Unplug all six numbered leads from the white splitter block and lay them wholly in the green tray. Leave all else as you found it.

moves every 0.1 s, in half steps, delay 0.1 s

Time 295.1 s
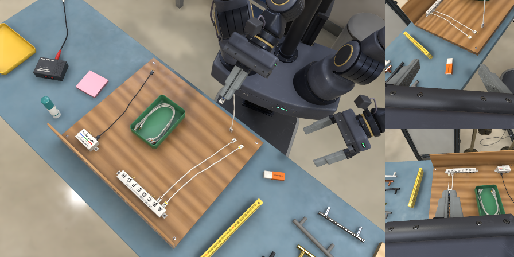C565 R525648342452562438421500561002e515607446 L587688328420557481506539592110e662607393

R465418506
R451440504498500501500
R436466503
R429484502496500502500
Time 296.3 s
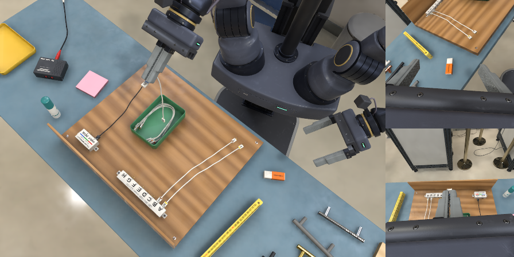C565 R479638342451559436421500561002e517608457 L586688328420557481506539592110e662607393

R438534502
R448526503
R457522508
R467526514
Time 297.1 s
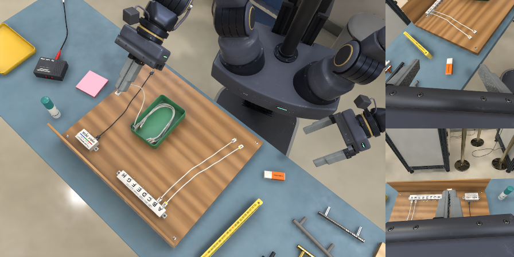C565 R467656348450557435421500561002e519608460 L586688328420557481507539592110e662607393

R526592525
R525596510502500499500
R528596488
R531590473502500499500
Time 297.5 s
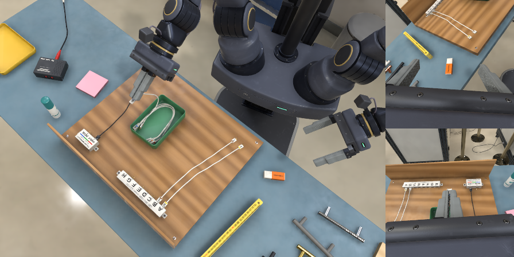C565 R472676350450558435421500561002e519607456 L586688328420557481506539592110e662607393

R535582463502500499500
R535578458501500497500
R527576464501500497500
R517572476
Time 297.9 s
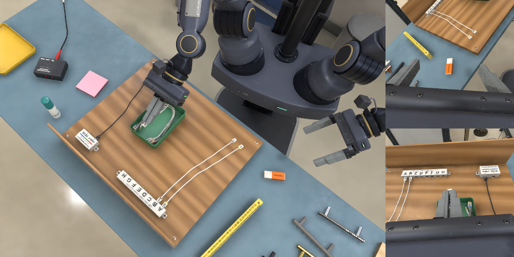C565 R479693342451560436420500561002e511607439 L586688328420557481506539592110e662607393

R510558488502502499500
R505538497
R501516502500500500500
R499504503
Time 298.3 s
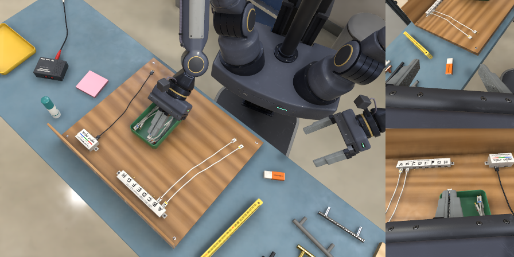C565 R480702340451560437421500561002e507609430 L586688328420557481506539592110e662607393

hold
hold
hold
hold
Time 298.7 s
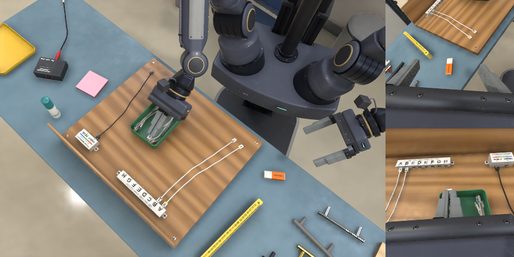C565 R480702340451560437421500561002e507609430 L586688328420557481506539592110e662607393

hold
hold
R500520504
R500540509502502499500
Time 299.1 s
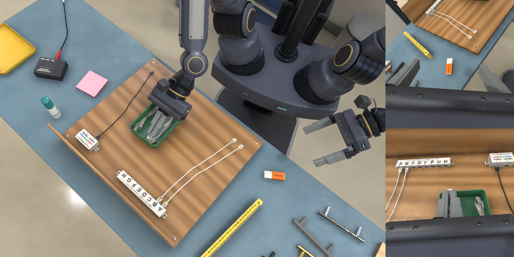C565 R480703340451560437421500561002e507610429 L586688328420557481506539592110e662607393

R500544509
R500532504501502497510
R501516502501500497508
R501504502
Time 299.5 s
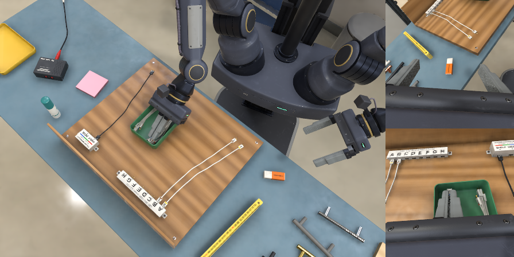C565 R480711341452562438421501562004e504612424 L586688328420557481506539592110e662607393

hold
hold
hold
hold
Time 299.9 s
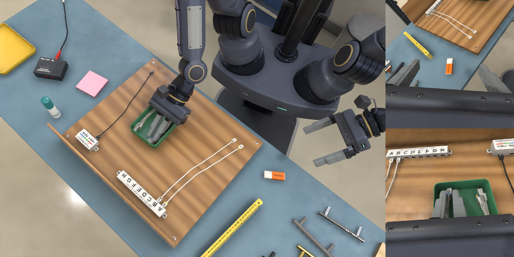C565 R480711341452562438421500562010e503612424 L586688328420557481506539592110e662607393

hold
R500476500
R502452495
R508442467499502503500
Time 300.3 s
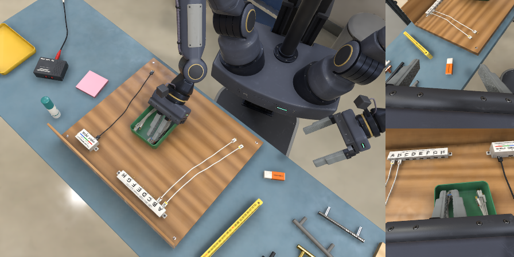C565 R480706341452562438421500562010e506610427 L586688328420557481507539592110e662607393

R515450437
R522474409498502501500
R521496398498504501500
R521514398498504501500
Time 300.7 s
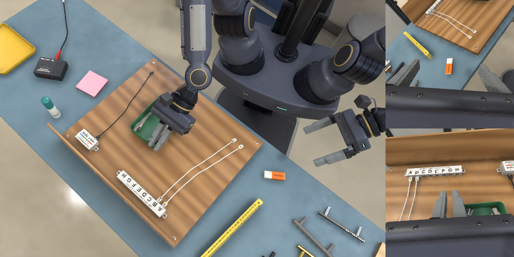C565 R483700323450561439423500563010e507612417 L586688328420557481506539592110e662607393

R523520402496502502500
R524528410496502502500
R523532421496502502500
R517536440
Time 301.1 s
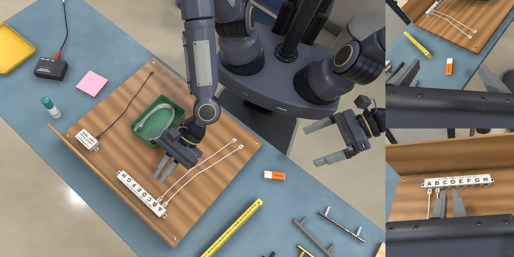C565 R488706304448560439424500565010e507619398 L586688328420557481506539592110e662607393

R509536460
R501532479498500501500
R496524493
R498512501
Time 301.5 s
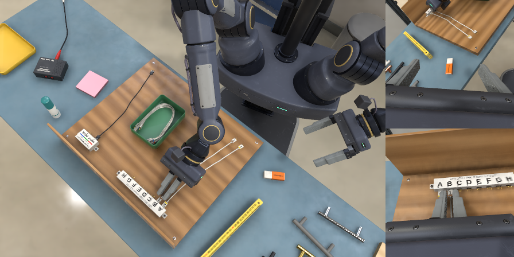C565 R489713298447559438424500565010e507625390 L586688328420557481506539592110e662607394

hold
hold
hold
R498500501
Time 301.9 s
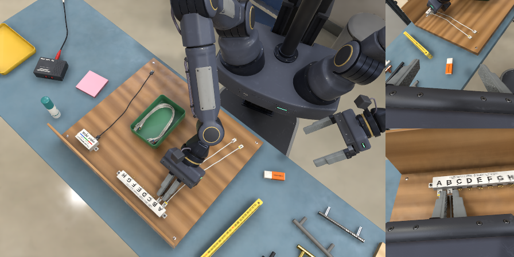C565 R489713298448559438424500565010e507625390 L587688328420557481506539592110e662607393

R497502499500500500497
hold
hold
R501498502500500500497
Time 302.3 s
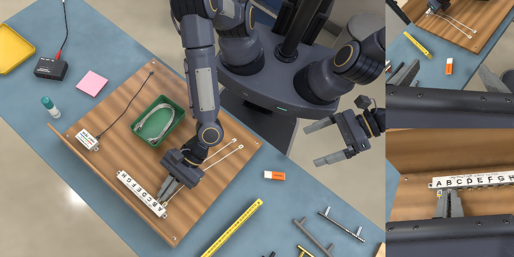C565 R489714298448559438424500565004e507625389 L586688328420557481506539592110e662607393

hold
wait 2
R503498505
R507498510500500500505
R512496516
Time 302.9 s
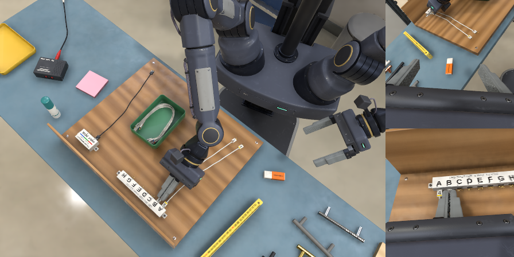C565 R489714298447559438424500565002e507625389 L586688327420557481506539592110e662607393

R516490519
R512468514
R506442508
R509416509
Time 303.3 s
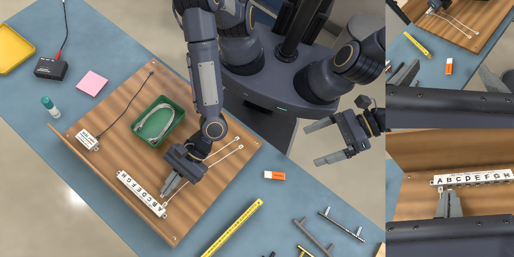C565 R491708301448559438424500565002e508621394 L586688328420557481507539592110e662607394

R514400515
R521396521
R527398527
R535402534502500499500
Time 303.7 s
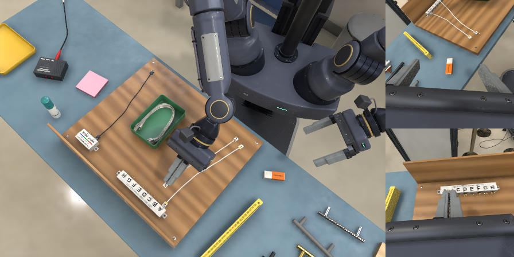C565 R495687304448559438424500565002e511613407 L586688328420557481507539592110e662607393

R542408539
R547414546502498499500
R552418550
R557424556502498499500
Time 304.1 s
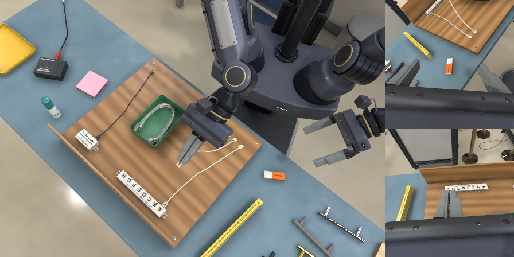C565 R505669314449560438423500564002e513608420 L586688328420557481507539592110e662607393

R560432557
R565438564502498499500
R568446565502498499500
R569456566502498499500
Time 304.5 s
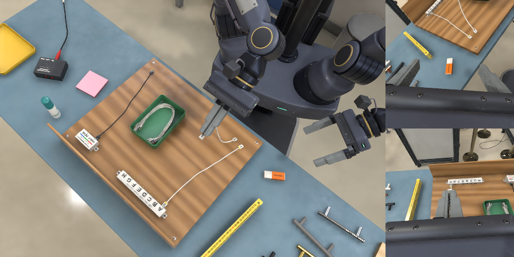C565 R518656326450561438422500563002e515606432 L586688328420557481507539592110e662607393

R567464563504498498500
R553476552
R538484537
R519494520
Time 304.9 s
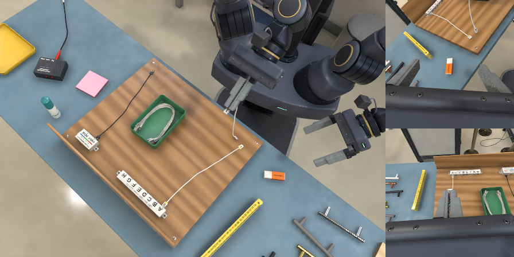C565 R529651337451562439421500562002e516606438 L587688328420557481507539592110e662607393

hold
R501500502
hold
hold
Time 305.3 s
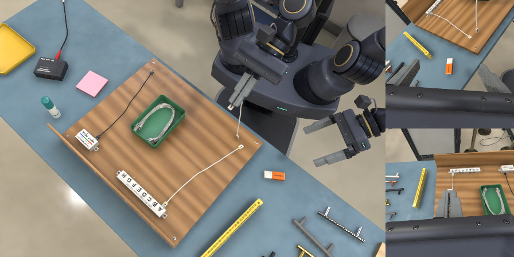C565 R530650338451562439422500562002e516606438 L586688328420557481506539592110e662607393

R489458505
R477420507
R462416508
R448440508498500501500
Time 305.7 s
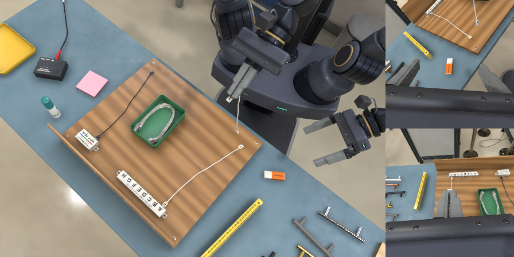C565 R526638338452562439421500562002e515606442 L587688328420557481506539592110e662607393

R434468506
R421484508496500502500
R412496508
R403498508496500502500
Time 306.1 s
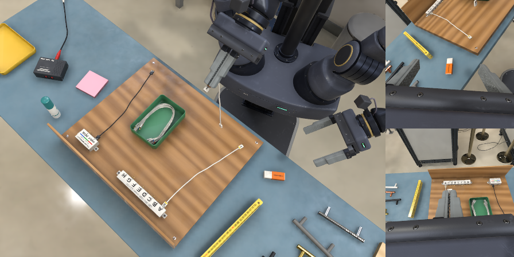C565 R510634340451561438421500562002e515607450 L586688328420557481506539592110e662607393

R401498507
R399500508496500502500
R401506507
R404514505
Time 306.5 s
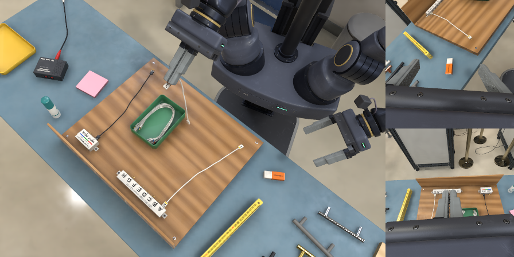C565 R490635340451560437421500562002e516608455 L586688328420557481506539592110e662607393

R411526504499502503500
R421534503497500504500
R433534504
R444526508498500501500
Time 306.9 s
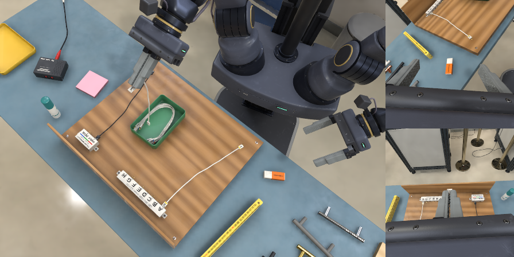C565 R472641341450558436421500562002e517608455 L586688328420557481506539592110e662607393

R454524512
R466526517
R488544526498500501500
R511562535
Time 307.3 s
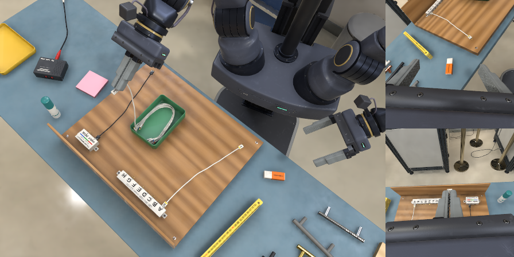C565 R465648344450558436421500562002e517608456 L586688328420557481507539592110e662607393

R524576539
R528586538
R526594525
R525596510502500499500
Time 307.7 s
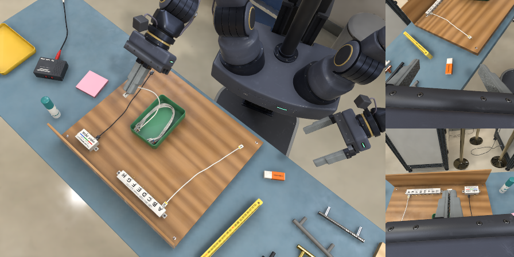C565 R470666351449557435421500562002e520608460 L586688328420557481507539592110e662607393

R526592489504500498500
R530590474
R532584462501500497500
R533580459501500497500
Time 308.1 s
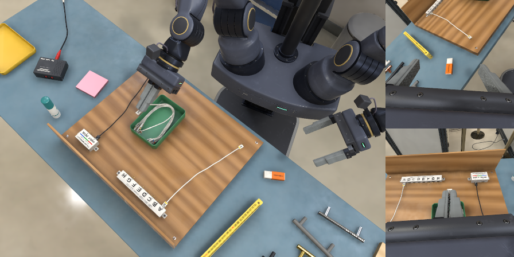C565 R476685346450559436421500562002e515607448 L586688328420557481506539592110e662607393

R527576464
R520572477502500499500
R510556488
R504538498
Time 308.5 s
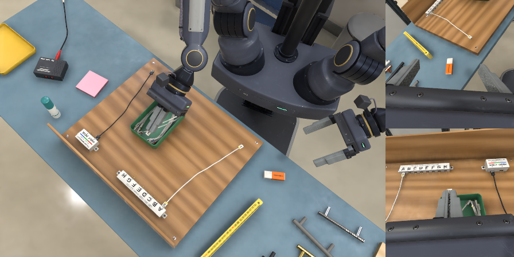C565 R480699340451560437421500562002e509608432 L586688328420557481506539592110e662607393

R501516502
hold
R501498502
hold
R499502503
R500520504
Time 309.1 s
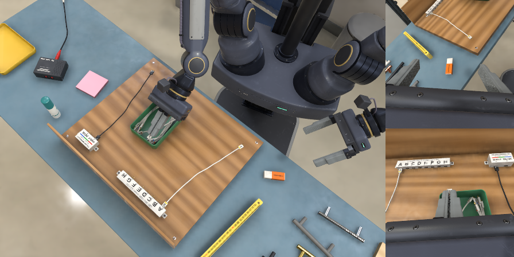C565 R480702340451560437421500562002e508609430 L586688328420557481506539592110e662607393

R502538508501502497500
R501540506
R500530504502500499510
R500518504502500499508
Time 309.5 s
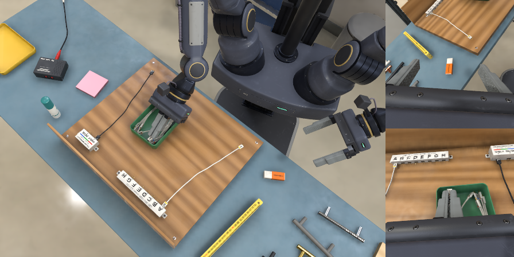C565 R480709341451561438422500562002e504611424 L586688328420557481506539592110e662607393

hold
hold
hold
hold
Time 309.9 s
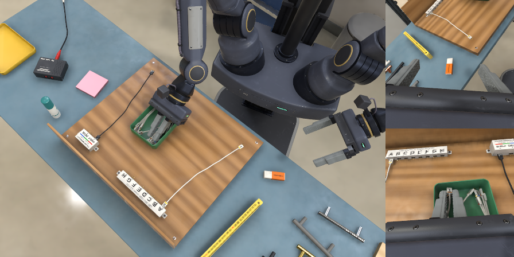C565 R480710341451562438422500562010e504611424 L586688328420557481506539592110e662607393

hold
hold
R500472500
R504450494
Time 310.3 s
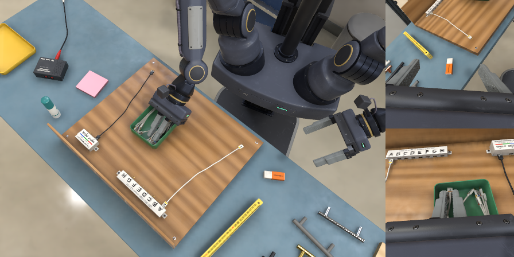C565 R480710341451562438422500562010e505611425 L586688328420557481506539592110e662607393

R513442462498500501500
R520454428498502501500
R527476402499502503500
R531500395499502503500
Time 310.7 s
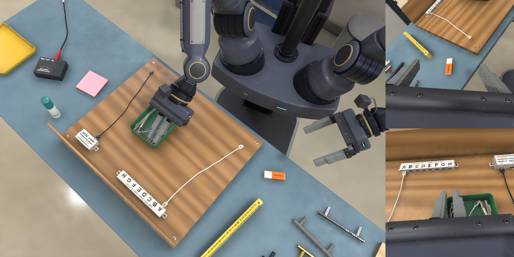C565 R482700331450561438422500563010e508610421 L586688328420557481506539592110e662607393

R532514393496502502500
R532520395496504502500
R532526402
R532530415496502502500
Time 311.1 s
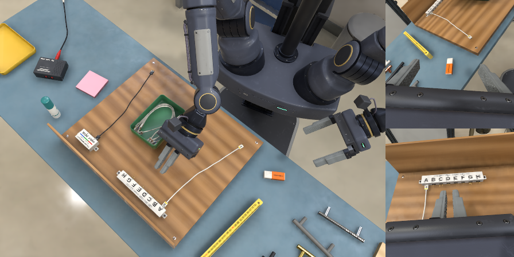C565 R489703308448560439424500565010e508618400 L586688328420557481506539592110e662607393

R523536433
R513538454
R504532476498500501500
R499524494
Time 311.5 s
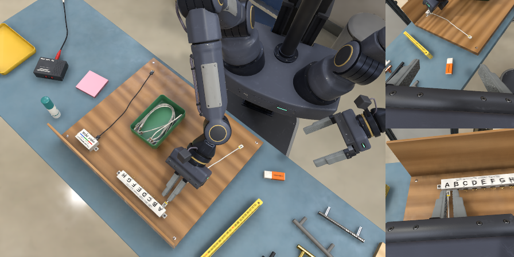C565 R493711295447559439424500565010e510625388 L587688328420557481506539592110e662607394

R498512501
hold
hold
R498500501
R496502500500500500497
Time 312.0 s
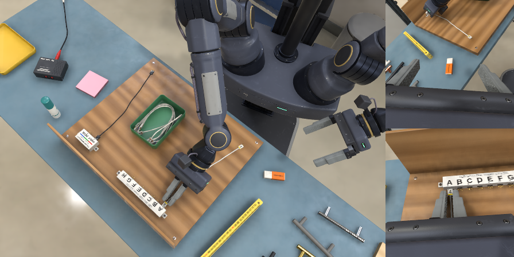C565 R493713295447558438424500565010e510626387 L587688328420557481506539592110e662607393

R496502500
hold
R501500502500500500497
hold
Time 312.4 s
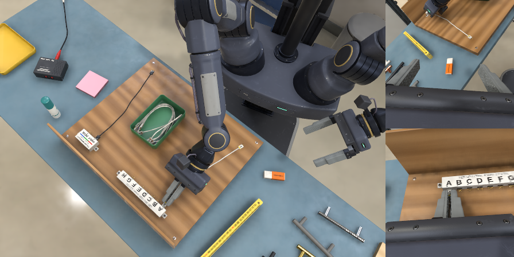C565 R492714294447558438424500565002e509626386 L586688328420557481506539592110e662607393

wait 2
R505498506
R510498511500500500505
R512498516
R515492517
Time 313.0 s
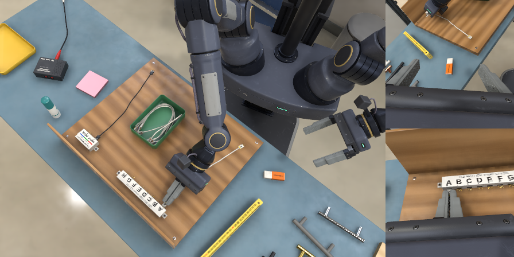C565 R493714295447558438424500566002e510626387 L586688327420557481507539592110e662607393

R510468511
R505442506
R509416509
R514400515
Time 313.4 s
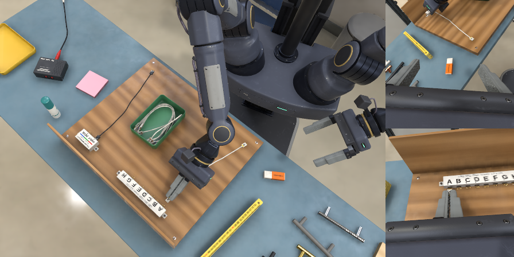C565 R495706297447558438424500565002e511620393 L586688328420557481507539592110e662607393

R521394521
R529396526502498499500
R537406533
R542406539
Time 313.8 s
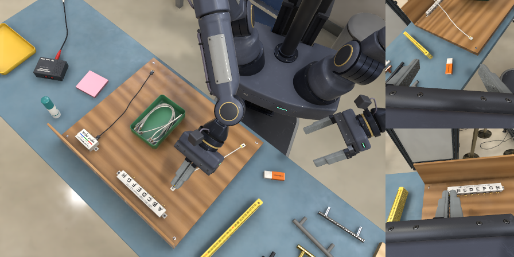C565 R500685302448559438424500565002e513612406 L587688328420557481507539592110e662607393

R546414544502500499500
R553416548
R557424552502498499500
R562430558502498499500
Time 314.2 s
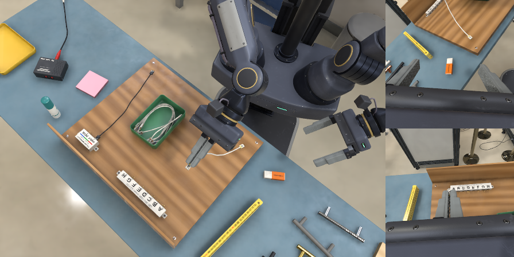C565 R510667311448560438423500564002e515608419 L586688328420557481507539592110e662607393

R566440561502498499500
R570446564504498498500
R570456564
R570464564501500497500
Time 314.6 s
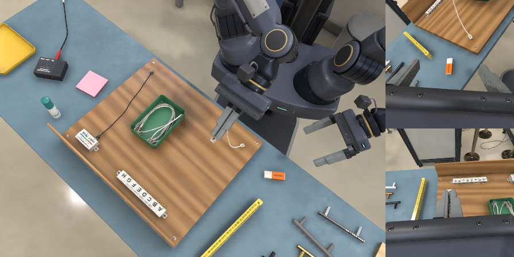C565 R524655324450561438422500563002e517606429 L586688328420557481507539592110e662607393

R554476551501500497500
R538484537502500499500
R518494518
R505498506
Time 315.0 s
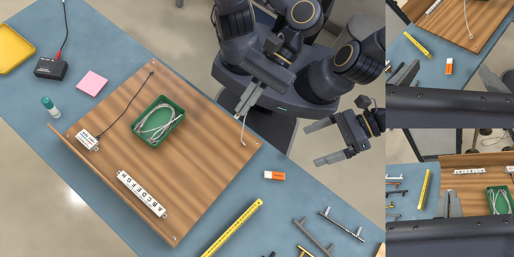C565 R535650333451562439422500562002e518605432 L587688328420557481507539592110e662607393

hold
hold
hold
R489458505500498500500
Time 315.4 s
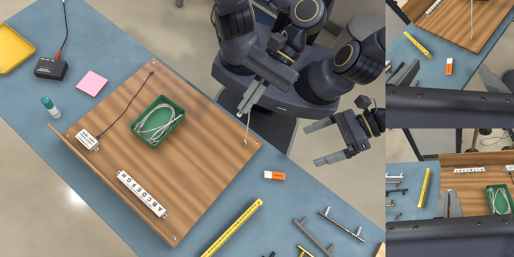C565 R535650333451562439422500563002e518605432 L587688328420557481506539592110e662607393

R476422510
R458416514
R444440512498498501500
R428466511
